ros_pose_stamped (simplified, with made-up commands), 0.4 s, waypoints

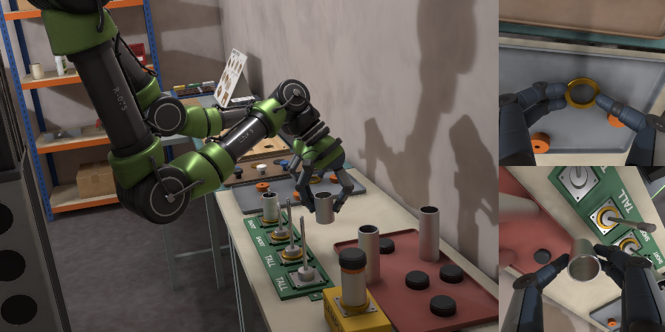R 513 -115 961, -2 1 -100, -73 69 2, 31, tips 0 -24 145, 12 25 146, -12 24 146. L 664 295 850, 5 -1 -100, 99 -12 5, 37, tips 0 26 128, 12 -27 130, -12 -27 130. Base. Camera 68 -1099 1439, 27 91 -33, 94 -31 -10
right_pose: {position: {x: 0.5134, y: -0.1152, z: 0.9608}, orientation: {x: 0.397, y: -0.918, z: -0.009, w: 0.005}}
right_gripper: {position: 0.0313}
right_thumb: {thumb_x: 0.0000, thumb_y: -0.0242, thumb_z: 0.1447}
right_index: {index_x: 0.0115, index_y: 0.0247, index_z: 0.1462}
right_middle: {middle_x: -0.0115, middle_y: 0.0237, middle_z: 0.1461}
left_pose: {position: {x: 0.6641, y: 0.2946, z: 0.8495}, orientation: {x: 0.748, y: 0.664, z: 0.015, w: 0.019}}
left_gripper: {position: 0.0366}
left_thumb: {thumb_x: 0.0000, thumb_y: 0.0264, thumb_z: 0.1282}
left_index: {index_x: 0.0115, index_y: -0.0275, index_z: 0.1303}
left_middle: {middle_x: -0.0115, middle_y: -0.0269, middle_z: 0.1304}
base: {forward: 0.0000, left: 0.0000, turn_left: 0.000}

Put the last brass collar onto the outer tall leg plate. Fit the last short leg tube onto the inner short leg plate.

right_pose: {position: {x: 0.4810, y: -0.0599, z: 1.0040}, orientation: {x: 0.397, y: -0.918, z: -0.011, w: 0.007}}
right_gripper: {position: 0.0164}
right_thumb: {thumb_x: 0.0000, thumb_y: -0.0084, thumb_z: 0.1397}
right_index: {index_x: 0.0115, index_y: 0.0118, index_z: 0.1423}
right_middle: {middle_x: -0.0115, middle_y: 0.0107, middle_z: 0.1421}
left_pose: {position: {x: 0.6534, y: 0.2825, z: 0.8674}, orientation: {x: 0.753, y: 0.657, z: 0.016, w: 0.016}}
left_gripper: {position: 0.0218}
left_thumb: {thumb_x: 0.0000, thumb_y: 0.0155, thumb_z: 0.1242}
left_index: {index_x: 0.0115, index_y: -0.0185, index_z: 0.1273}
left_middle: {middle_x: -0.0115, middle_y: -0.0180, middle_z: 0.1274}
